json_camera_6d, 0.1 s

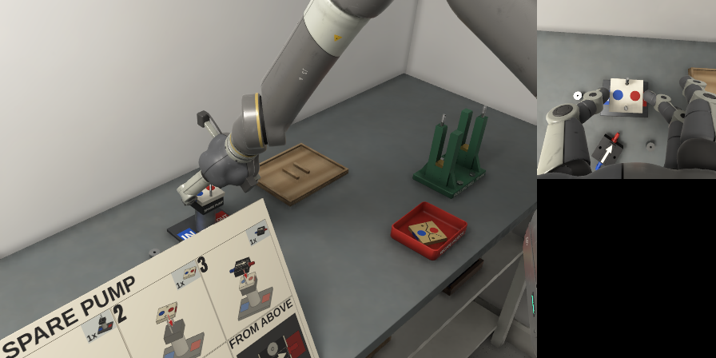R -124 20 1174, -42 41 81, 72 -38 57, 57, tips 0 -41 176, 30 95 176, 0 39 178, -30 95 176. Base. Camera 803, 3 -82 -57
{"arm": {"position": [-0.124, 0.020, 1.174], "rotation": [-0.546, -0.826, 0.138, 0.724, -0.383, 0.574], "gripper": 0.057, "thumb": [0.000, -0.041, 0.176], "index": [0.030, 0.095, 0.176], "middle": [0.000, 0.039, 0.178], "ring": [-0.030, 0.095, 0.176]}, "base": [0.000, 0.000, 0.000]}

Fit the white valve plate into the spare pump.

{"arm": {"position": [-0.124, 0.007, 1.165], "rotation": [-0.546, -0.826, 0.137, 0.723, -0.383, 0.574], "gripper": 0.067, "thumb": [0.000, -0.048, 0.176], "index": [0.030, 0.102, 0.172], "middle": [0.000, 0.045, 0.178], "ring": [-0.030, 0.102, 0.172]}, "base": [0.000, 0.000, 0.000]}
